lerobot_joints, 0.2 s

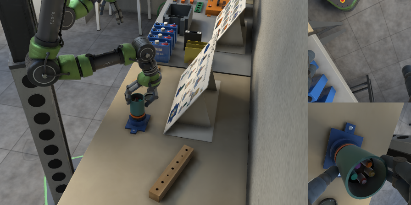R joints -5 -27 122 -3 -79 -168, 260 -200 962, -40 5 -91, -91 11 41, 61, tips 0 -40 146, 12 38 147, -12 39 147. L joints 31 -16 126 -42 -105 -104, 272 420 1042, 0 0 -100, -51 86 0, 126, tips 0 75 145, 12 -74 147, -12 -74 147. Torso joints 813. Base. Camera 35 -1206 1802, 22 74 -64, 96 -28 0
{"right_j1.pos": -4.6, "right_j2.pos": -27.4, "right_j3.pos": 122.0, "right_j4.pos": -3.1, "right_j5.pos": -79.0, "right_j6.pos": -168.2, "right_grip.pos": 48, "right_thumb_x.pos": 0.0, "right_thumb_y.pos": -39.6, "right_thumb_z.pos": 145.6, "right_index_x.pos": 11.5, "right_index_y.pos": 38.0, "right_index_z.pos": 147.1, "right_middle_x.pos": -11.5, "right_middle_y.pos": 38.6, "right_middle_z.pos": 147.0, "left_j1.pos": 31.4, "left_j2.pos": -16.2, "left_j3.pos": 126.2, "left_j4.pos": -41.6, "left_j5.pos": -104.6, "left_j6.pos": -103.9, "left_grip.pos": 100, "left_thumb_x.pos": 0.0, "left_thumb_y.pos": 75.2, "left_thumb_z.pos": 145.4, "left_index_x.pos": 11.5, "left_index_y.pos": -74.1, "left_index_z.pos": 146.5, "left_middle_x.pos": -11.5, "left_middle_y.pos": -74.1, "left_middle_z.pos": 146.5, "t1.pos": 813.0, "forward.pos": 0.0, "left.pos": 0.0, "turn_left.pos": 0.0}

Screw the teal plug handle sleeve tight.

{"right_j1.pos": -3.2, "right_j2.pos": -27.6, "right_j3.pos": 122.1, "right_j4.pos": -5.4, "right_j5.pos": -79.5, "right_j6.pos": -159.6, "right_grip.pos": 39, "right_thumb_x.pos": 0.0, "right_thumb_y.pos": -29.6, "right_thumb_z.pos": 144.6, "right_index_x.pos": 11.5, "right_index_y.pos": 32.0, "right_index_z.pos": 146.1, "right_middle_x.pos": -11.5, "right_middle_y.pos": 32.6, "right_middle_z.pos": 146.0, "left_j1.pos": 31.4, "left_j2.pos": -16.2, "left_j3.pos": 126.2, "left_j4.pos": -41.6, "left_j5.pos": -104.6, "left_j6.pos": -103.9, "left_grip.pos": 100, "left_thumb_x.pos": 0.0, "left_thumb_y.pos": 75.2, "left_thumb_z.pos": 145.4, "left_index_x.pos": 11.5, "left_index_y.pos": -74.1, "left_index_z.pos": 146.5, "left_middle_x.pos": -11.5, "left_middle_y.pos": -74.1, "left_middle_z.pos": 146.5, "t1.pos": 813.0, "forward.pos": 0.2, "left.pos": 0.0, "turn_left.pos": 0.0}
